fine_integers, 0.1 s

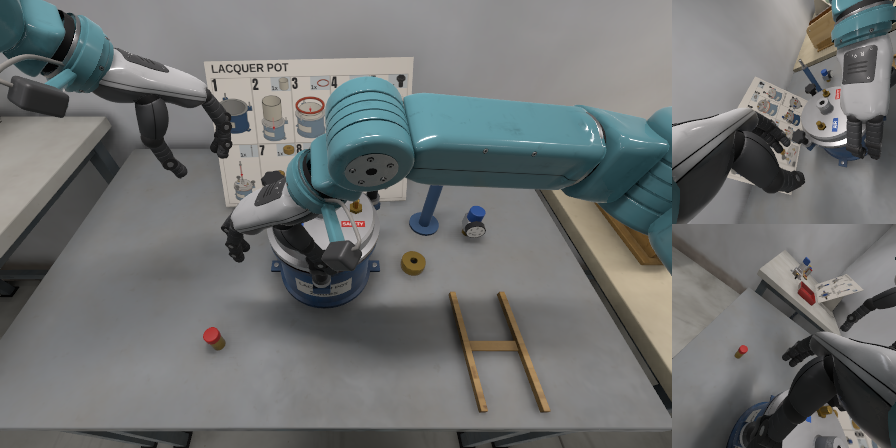R 400 77 943, 0 0 -100, 26 97 0, 96, tips 13 -28 116, 22 99 125, 4 99 125. L 499 175 1034, 0 0 -100, -71 70 0, 42, tips 15 -18 125, 21 -75 125, 4 -75 125. Base. Head 0 50. Camera 176 -2 1282, 64 0 -77, 0 -100 0
40023,7700,94310,-4054,-31150,45,9600,1331,-2763,11599,2153,9877,12525,370,9922,12525,49909,17499,103369,12159,-28938,17,4199,1534,-1820,12458,2138,-7511,12535,391,-7528,12510,0,0,0,-18,8725

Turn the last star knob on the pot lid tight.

40084,8280,94304,-4122,-31173,-39,9117,2246,-531,12428,2148,9876,12526,373,9942,12525,49967,17683,103278,12154,-28925,45,4196,1522,-1827,12453,2184,-7563,12535,346,-7548,12508,-10,63,14,-17,8719
